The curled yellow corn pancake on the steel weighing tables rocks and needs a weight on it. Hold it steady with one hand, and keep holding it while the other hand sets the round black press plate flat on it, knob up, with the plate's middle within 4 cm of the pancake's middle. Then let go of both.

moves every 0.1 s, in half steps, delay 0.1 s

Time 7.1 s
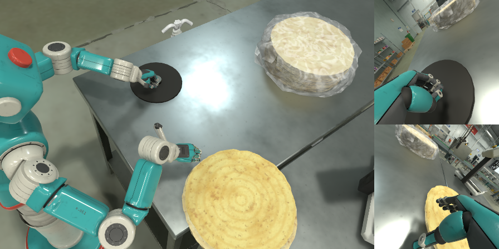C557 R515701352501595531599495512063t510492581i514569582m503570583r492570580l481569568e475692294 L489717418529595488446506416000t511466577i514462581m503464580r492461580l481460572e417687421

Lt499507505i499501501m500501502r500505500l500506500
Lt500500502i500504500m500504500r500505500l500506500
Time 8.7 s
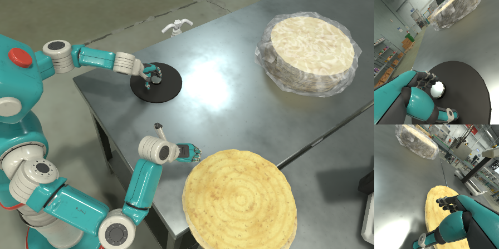C557 R515701352501595531599495512063t510492581i514569582m503570583r492570580l481569568e475692294 L490714428525596490445505416053t510501582i514438583m503438583r492437580l482437570e417685422

L497498525
L497500525501500502500
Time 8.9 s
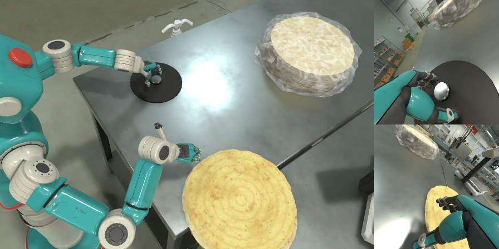C557 R515701352501595531599495512063t510492581i514569582m503570583r492570580l481569568e475692294 L490714430524597490445505417053t510501582i514438583m503438583r492437580l482437570e417685422

L496502524503500501500
L497506521503500501500
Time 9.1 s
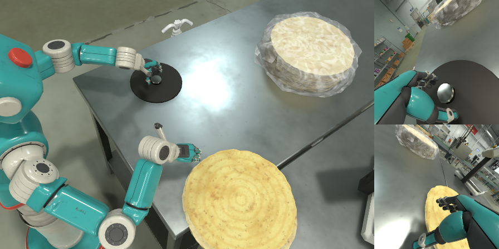C557 R515701352501595531599495512063t510492581i514569582m503570583r492570580l481569568e475692294 L490714433523597491445505417053t510501582i514438583m503438583r492437580l482437570e417684422

L496508517502500503500
L498514508
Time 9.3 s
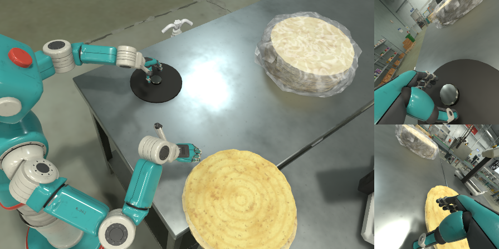C557 R515701352501595531599495512063t510492581i514569582m503570583r492570580l481569568e475692294 L490715435522597492445506417053t510501582i514438583m503438583r492437580l482437570e417685422

L501518502
L501520497
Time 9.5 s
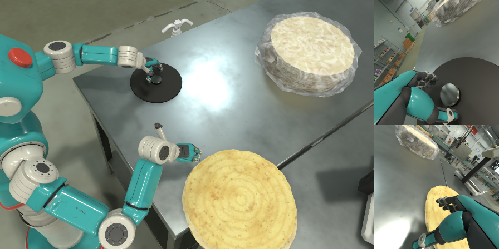C557 R515701352501595531599495512063t510492581i514569582m503570583r492570580l481569568e475692294 L490717436521597492445505417053t510501582i514438583m503438583r492437580l482437570e418685421

L501518497
L499514498
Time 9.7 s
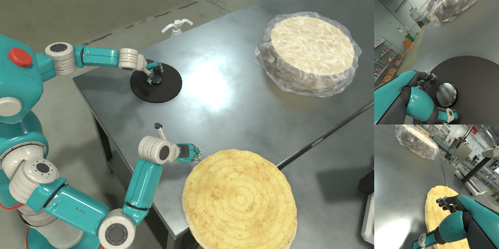C557 R515701352501595531599495512063t510492581i514569582m503570583r492570580l481569568e475692294 L491719436521597492445505417053t510501582i514438583m503438583r492437580l482437570e418686420

L499508498
L496504498
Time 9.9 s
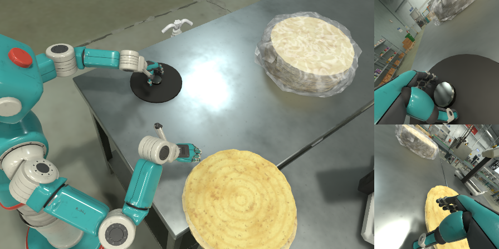C557 R515701352501595531599495512063t510492581i514569582m503570583r492570580l481569568e475692294 L491721436521597492445505417053t510501582i514438583m503438583r492437580l482437570e419687420

hold
hold
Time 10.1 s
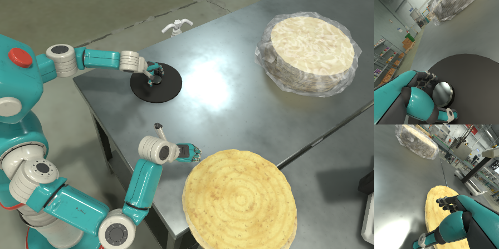C557 R515701352501595531599495512063t510492581i514569582m503570583r492570580l481569568e475692294 L491721436522597492445505417053t510501582i514438583m503438583r492437580l482437570e419687420

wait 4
L494498499
hold
hold
Lt500497500i500503500m500502500r500502500l500502501
Lt500494500i500506500m500505500r500505500l500504502
hold
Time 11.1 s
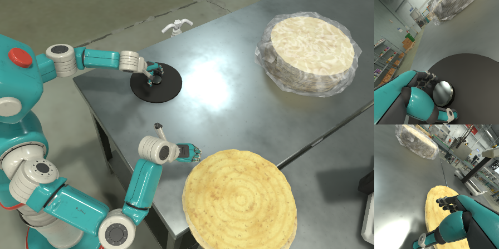C557 R515701352501595531599495512063t510492581i514569582m503570583r492570580l481569568e475692294 L491721436521597492445505417052t510500582i514438583m503438583r492438580l482437571e419687420

Lt500494500i500505500m500505500r500505500l500505501
Lt500495500i500505500m500505500r500505500l500505500
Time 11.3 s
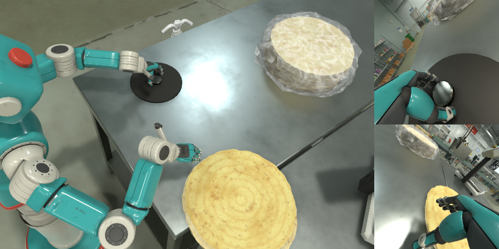C557 R515701352501595531599495512063t510492581i514569582m503570583r492570580l481569568e475692294 L491721436521597492445505417044t510496582i514443583m503441583r492441580l482440572e419687420

Lt500495500i500505500m500505500r500505500l500505500
Lt500495500i500505500m500505500r500505500l500504500
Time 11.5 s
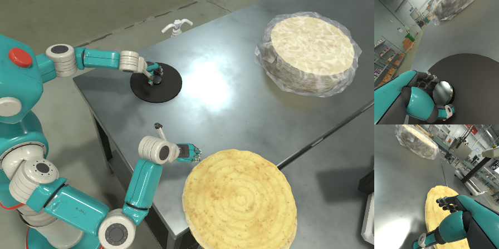C557 R515701352501595531599495512063t510492581i514569582m503570583r492570580l481569568e475692294 L491721436521597492445505417038t510493582i514446583m503445583r492445580l482445572e419687420

Lt500501500i499500500m500505500r500505500l500505500
Lt500501500m500506500r500505500l500505500
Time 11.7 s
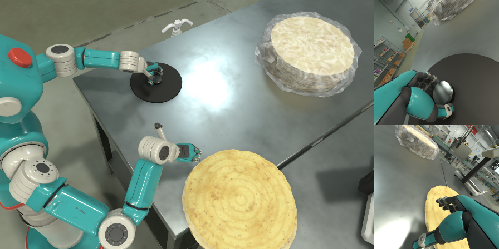C557 R515701352501595531599495512063t510492581i514569582m503570583r492570580l481569568e475692294 L491721436521597492445505417036t510493582i514446583m503447583r492448580l482447572e419687420

Lt501489499i500505500m500502499
Lt502475495i500512498m500505498
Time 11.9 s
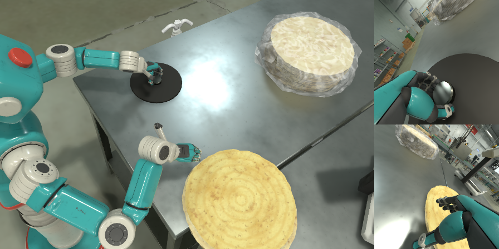C557 R515701352501595531599495512063t510492581i514569582m503570583r492570580l481569568e475692294 L491721436522597492445505417037t510494582i513446583m503448583r492450580l482450572e419687420

Lt502476495m500504498
Lt502475493i500513497m500506498
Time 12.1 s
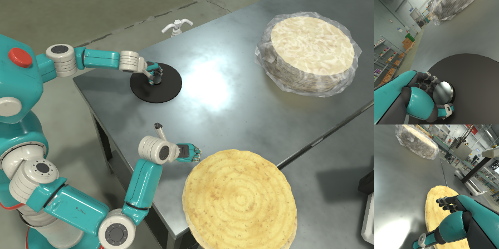C557 R515701352501595531599495512063t510492581i514569582m503570583r492570580l481569568e475692294 L491721436521597492445505417034t510491582i514447583m503448583r492452580l482451572e418687420

Lt502475493i500514497m500508498
Lt502476493
Li499515497
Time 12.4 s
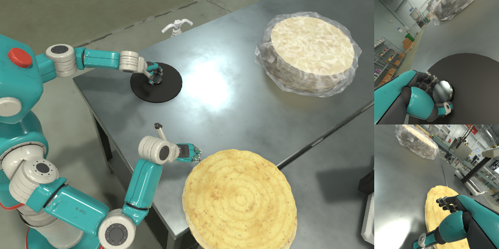C557 R515701352501595531599495512063t510492581i514569582m503570583r492570580l481569568e475692294 L491721436521597492445505417033t510490582i514446583m503447583r492452580l482451572e419687420

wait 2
L494492499
L493486497
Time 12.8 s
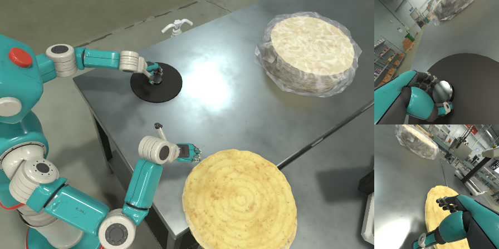C557 R515701352501595531599495512063t510492581i514569582m503570583r492570580l481569568e475692294 L491721436521597492445505417033t510490582i513446583m502447583r492452580l482451572e419687420

L495480484t502476493i500516497
L493474469t503473491i500518497m501510498
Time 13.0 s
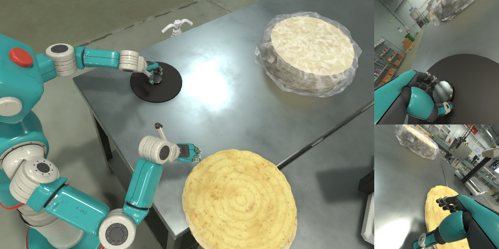C557 R515701352501595531599495512063t510492581i514569582m503570583r492570580l481569568e475692294 L491720435521597492445505417033t510490582i513446583m502447583r492452580l482451572e418687420

L492474449t503469488i500520495m501511497
L491482433t504467487i500521495e507494496
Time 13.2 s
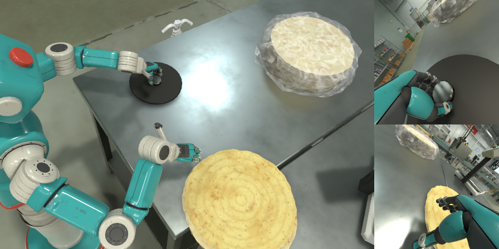C557 R515701352501595531599495512063t510492581i514569582m503570583r492570580l481569568e475692294 L490717430522597492445505417033t509490582i513446583m503447583r492452580l482451572e418686421

L491492421t504468487e511498491
L491498418m500512497e515504486
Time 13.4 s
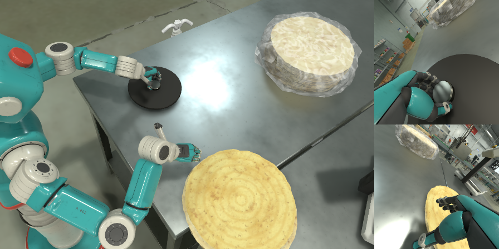C557 R515701352501595531599495512063t510492581i514569582m503570583r492570580l481569568e475692294 L490716424522597492445505417033t509489582i514446583m503447583r492452580l482451572e418686421

L491504425e516510483
L492506434e517510482
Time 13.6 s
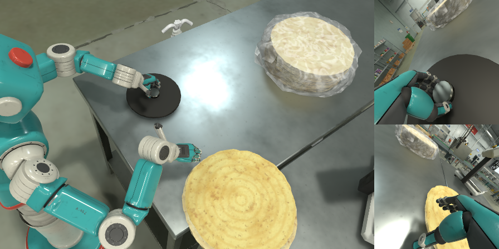C557 R515701352501595531599495512063t510492581i514569582m503570583r492570580l481569568e475692294 L489717415522597492445505417033t509489582i514446583m503447583r492452580l482451572e419686419

L493510450e514508484
L493512469
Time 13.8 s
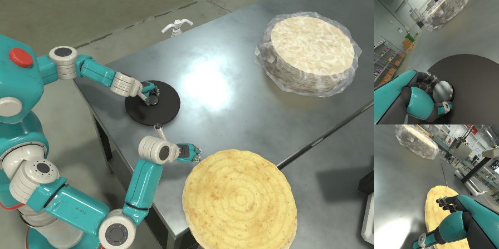C557 R515701352501595531599495512063t510492581i514569582m503570583r492570580l481569568e475692294 L489718409522597492445505417033t509489582i514446583m502447583r492452580l482451572e421687418

L495510484
L497508495
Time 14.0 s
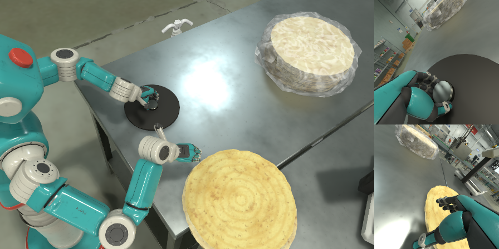C557 R515701352501595531599495512063t510492581i514569582m503570583r492570580l481569568e475692294 L489720406522597492445505417033t509489582i514446583m502447583r492452580l482451572e422688417

hold
L496498500
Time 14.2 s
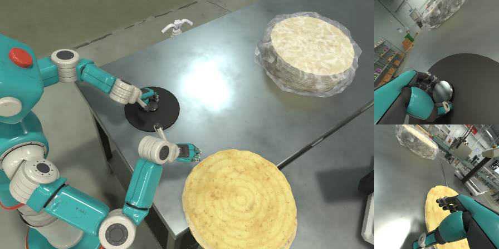C557 R515701352501595531599495512063t510492581i514569582m503570583r492570580l481569568e475692294 L489721406521597492445505417033t509489582i514446583m502447583r492452580l482451572e422689416

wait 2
L497500499t503478494i499514498m501508498
Lt501495500i500503500m500502500
Lt500502500i500498500m500498500r500498500l500498500
Lt500503500i500497500m500497500r500496500l500496500
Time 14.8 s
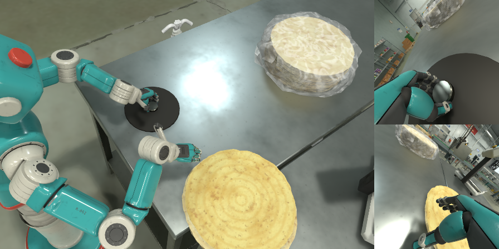C557 R515701352501595531599495512063t510492581i514569582m503570583r492570580l481569568e475692294 L489721406522597492445505417034t510490582i514445583m503447583r492452580l482451572e422689416

Lt500508499i500494500m500494500r500491500l500493500
L496498500t500516499i500488500m500487500r500485500l500487498
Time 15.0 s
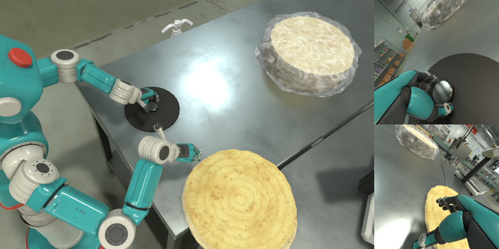C557 R515701352501595531599495512063t510492581i514569582m503570583r492570580l481569568e475692294 L489721406522597492445505417038t509492582i514443583m502444583r492449580l482448572e422689416

Lt500513500i500491500m500492500r500488500
Lt500506500i500498500
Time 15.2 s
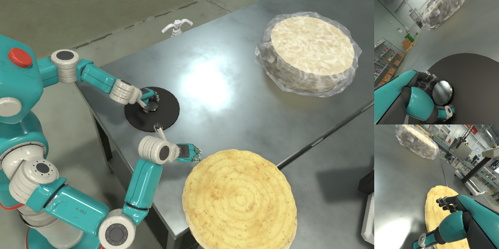C557 R515701352501595531599495512063t510492581i514569582m503570583r492570580l481569568e475692295 L489721406521597492445505417055t509501582i514435583m502437583r492440581l482441572e422689416

R493498504 L496496500t500499500i500503500
R488498519499496498500 L497488502t500497500i500502499l500498499
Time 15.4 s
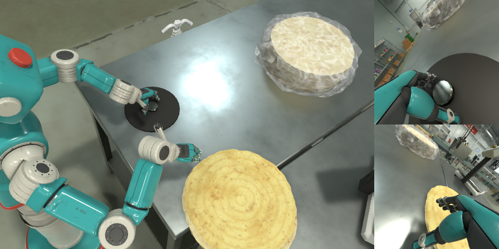C557 R515701352501595531599495512063t510492581i514569582m503570583r492570580l481569568e475692295 L489721406522597492445505417061t509505582i514434583m502435583r492436580l482437570e422689416

R480500536497492499500 L493476504i500499499
R470502554497488499500 L485460510t500499500i500498498l500499500
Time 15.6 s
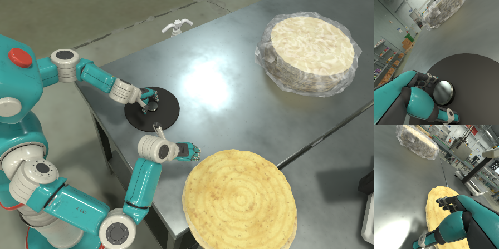C557 R514701353501595531599495513063t510492581i514569582m503570583r492570580l481569568e475692296 L489720406522597492445505417056t510503582i514439584m502436583r492436580l482436570e422689416

R463504570497486499500 L473448517
R458504580497484499500 L454444531
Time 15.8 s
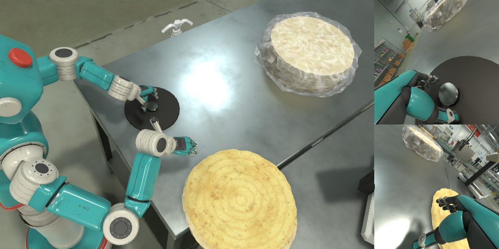C557 R511702360500595530598495518063t510492581i514569582m503570583r492570580l481569568e477694303 L487715407522597492445505417056t510502582i514438584m502436583r492436580l482435570e420686419

R456504584496482498500 L435448543
R454506585496482498500 L420454552i500499500e429478549
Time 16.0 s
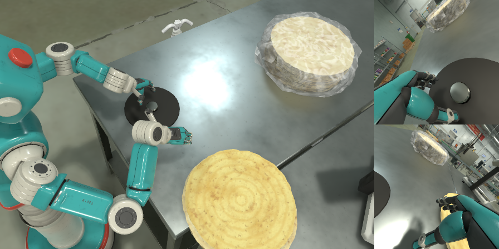C557 R508702367498596529597495523063t510492581i514569582m503570583r492570580l481569568e478694306 L483710410522597492445505417056t510502582i514437583m502436583r492436580l482435570e418685421

R456508584496482498500 L413464557e420478545
R456510584496482498500 L411474558
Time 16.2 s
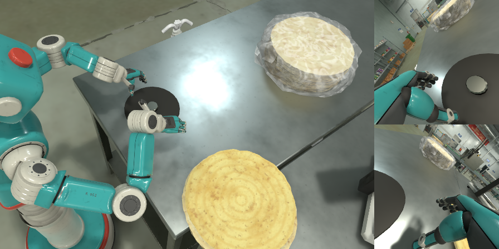C557 R503703376497596527595494529063t510492581i514569582m503570583r492570580l481569568e478695314 L475706415522597492445505417056t510502582i514437582m502436583r492436580l482435570e410682426

R457510583496482498500 L418484553
R459510578497484499500 L430490543
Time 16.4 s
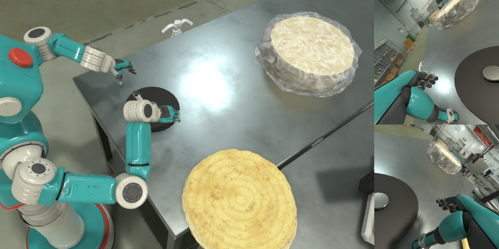C557 R497704387496597525593494537063t510492581i514569582m503570583r492570580l481569568e478695325 L464702423522597492445505417057t510502582i514436583m502436583r492436580l482435570e396680432

R464510567497486499500 L447494533
R472508553497488499500 L468496520
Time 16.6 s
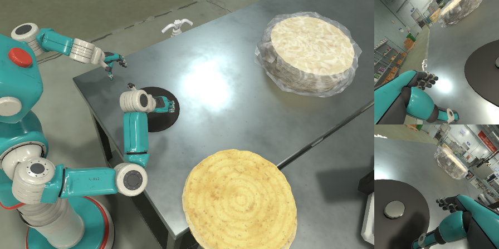C557 R494705394495597524591494541063t510492581i514569582m503570583r492570580l481569568e477695329 L459702426522597492445505417057t510502582i514436583m502436583r492436580l482435570e392680433

R482506535 L485498510
R491502515500496500500 L494498501
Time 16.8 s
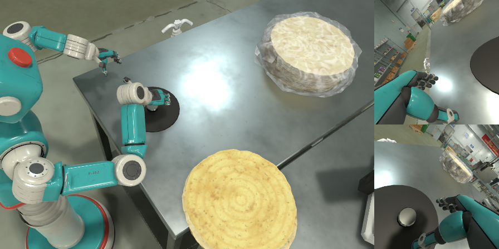C557 R491706401494597522589495546063t510492581i514569582m503570583r492570580l481569568e475694335 L455701429522597492445505417057t510502582i514436583m502436583r492436580l482435570e387680433

hold
R498500497
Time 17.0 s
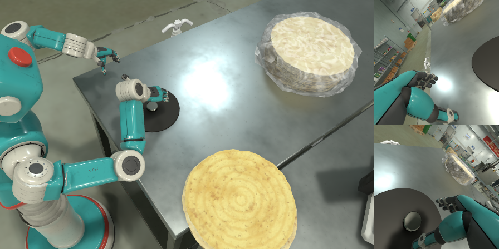C557 R490707402494597522588495547063t510492581i514569582m503570583r492570580l481569568e475694336 L454701430522597492445505417057t510502582i514436583m502436583r492436580l482435570e386680433

hold
hold
hold
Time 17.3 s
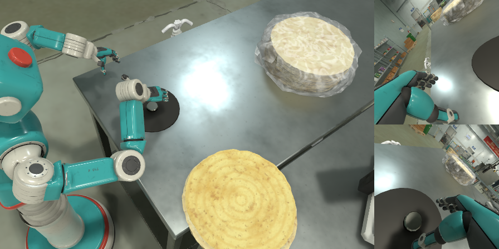C557 R490707402494597522588495547063t510492581i514569582m503570583r492570580l481569568e475694336 L454701430522597492445505417057t510502582i514436583m502436583r492436580l482435570e386680433

R500498496 L502500496
hold
hold
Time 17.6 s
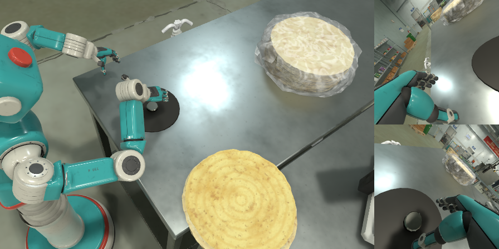C557 R490707402494597522588495547063t510492581i514569582m503570583r492570580l481569568e475694336 L455701430522597492445505417057t510502582i514436583m502436583r492436580l482435570e387680433

hold
Lt501499500i500499500
Lt515494501i501493498m500497500r500499500
Lt532474496i502482493m500489499r499492499l499498499
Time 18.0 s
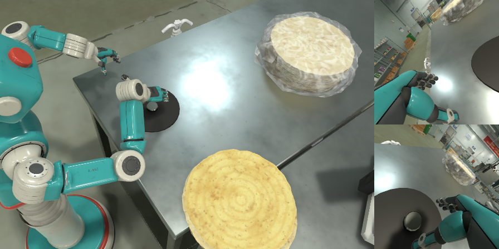C557 R490707402494597522588495547063t510492581i514569582m503570583r492570580l481569568e475694336 L455702430522597492445505417056t510502582i514436583m502436583r492436580l482435570e387680433

Lt538456484i503475486m500474493r498480494l497495497
Lt523444472i503477484m501469487r497475489l494487490
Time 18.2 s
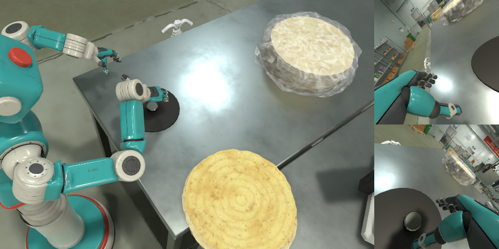C557 R490707402494597522588495547063t510492581i514569582m503570583r492570580l481569568e475694336 L455702430522597492445505417056t524496583i514429581m502432583r492434580l482435570e387680433

Lt500451470m501475486r497478487l493486489
Lt488468480r498489492l494487488
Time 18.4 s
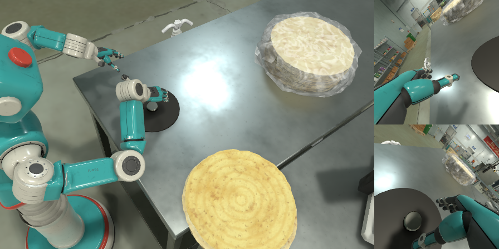C557 R490707402494597522588495547063t510492581i514569582m503570583r492570580l481569568e475694336 L455702430522597492445505417042t551464570i516412571m502412578r490418576l479432568e387680433

Lt488485491i501497497r499495495l497493493
Lt493494497m500499498r500498497
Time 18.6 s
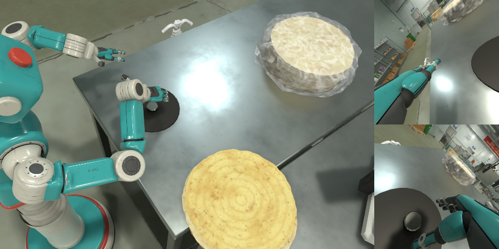C557 R490707402494597522588495547063t510492581i514569582m503570583r492570580l481569568e475694336 L455702430522597492445505417022t543435551i517406565m503400569r489407568l475421560e387680433

R499504498t500505501i500495501m500495500r500495500l500496502e493508504 L500498496502502499500t495498499r500497497l499498497
R499522503 L498500497503508498500
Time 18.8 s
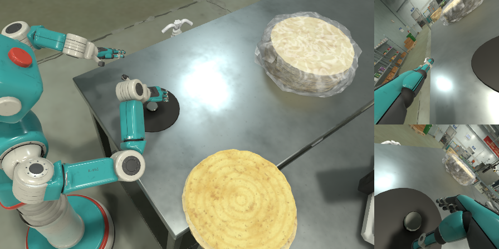C557 R490707402494597522588495547063t510492581i514569582m503570583r492570580l481569568e475694336 L455702430522597492445505417021t539433550i518405564m503399568r488407567l474420558e387680433

R497540507t500506500i500494500m500495500r500495500 L497500495503516498500m500501500
R495548508t500502500i500499500m500499500r500496500l500498501 L496500493504524495500r500500499
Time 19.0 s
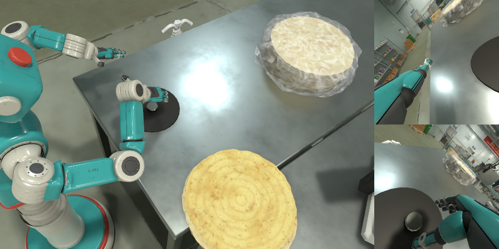C557 R490709403494597522588495547060t510496582i514565583m503566583r492566580l481566569e474696336 L455702430522597492443506418019t536432549i518405564m503401570r488404564l474420557e386680433

R495546508t500505501i500498500m500499500l500498501 L495500492507530493500t501500500m500498497
R497536507t500502500 L493502493507532493500
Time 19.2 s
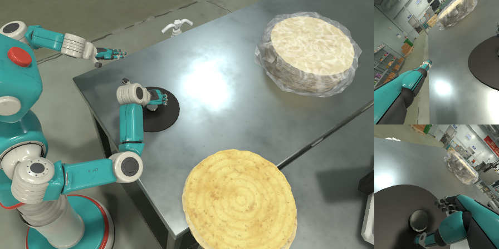C557 R490715404494597522588495547056t510498582i514564583m503565583r492564580l481564570e473699336 L454702429523597492434509425018t536432549i518405564m503403572r488405565l474420558e382680433

R496526505t500505500i500497500m500498500 L496502493507530493500r500501500
R498516501t500504500e501498502 L496502493506524494500
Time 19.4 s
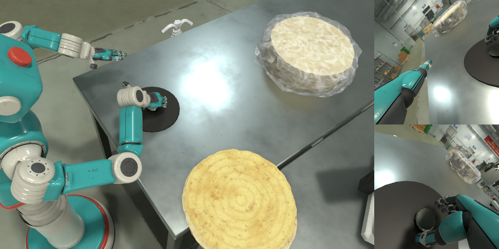C557 R490718405494597522588495547053t510500583i514563583m503565583r492563580l481563570e472699336 L454702429524597492428512431019t537432549i518405564m503402571r489406566l474420557e381680433

R499510498t500498500i500501500e504494500 L497500495505518497500r500501500
Ri500501500m500499500 Lr500497497l500499499
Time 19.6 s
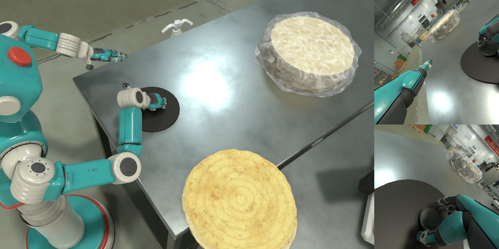C557 R489721406494597522588495547049t510503582i514561583m503563583r492563580l481563570e473699336 L453703428526596491422516440019t537432549i518405564m503401570r489407568l474419557e378681433

hold
Ll500499499
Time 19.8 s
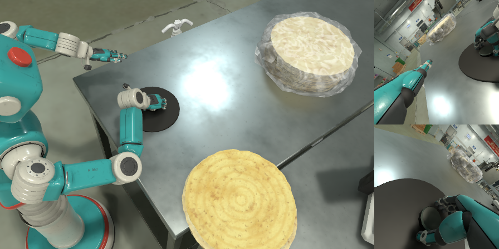C557 R489721406494597522588495547052t510501583i514562583m503563583r492563580l481563570e473699336 L453702428526596492420516442019t537432549i518405564m503401570r489407567l474419557e378680433

Rt500498499 Lr500500499l500499498
Rt500502500i500496500m500495500r500495500l500491502 Lm500501500r500500499
